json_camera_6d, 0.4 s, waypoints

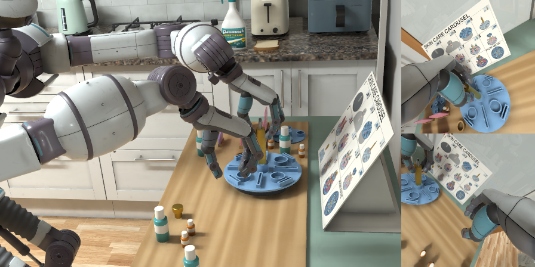R 68 79 1248, 7 90 42, 99 -13 10, 38, tips 21 29 153, 34 87 155, 9 87 155. L 164 -5 1526, 7 91 42, -100 3 10, 24, tips 22 -36 152, 34 -80 154, 9 -81 154. Base. Camera 821, -8 -90 -42
{"right": {"position": [0.068, 0.079, 1.248], "rotation": [-0.144, -0.411, 0.900, 0.987, -0.127, 0.100], "gripper": 0.038, "thumb": [0.021, 0.029, 0.153], "index": [0.034, 0.087, 0.155], "middle": [0.009, 0.087, 0.155]}, "left": {"position": [0.164, -0.005, 1.526], "rotation": [-0.074, 0.422, -0.903, -0.995, 0.029, 0.095], "gripper": 0.024, "thumb": [0.022, -0.036, 0.152], "index": [0.034, -0.080, 0.154], "middle": [0.009, -0.081, 0.154]}, "base": [0.000, 0.000, 0.000]}

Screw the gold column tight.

{"right": {"position": [0.068, 0.080, 1.248], "rotation": [-0.144, -0.411, 0.900, 0.987, -0.127, 0.100], "gripper": 0.038, "thumb": [0.022, 0.029, 0.153], "index": [0.034, 0.086, 0.155], "middle": [0.009, 0.087, 0.155]}, "left": {"position": [0.164, -0.005, 1.525], "rotation": [0.635, 0.290, -0.716, -0.769, 0.324, -0.551], "gripper": 0.028, "thumb": [0.022, -0.035, 0.152], "index": [0.034, -0.082, 0.154], "middle": [0.009, -0.082, 0.154]}, "base": [0.000, 0.000, 0.000]}
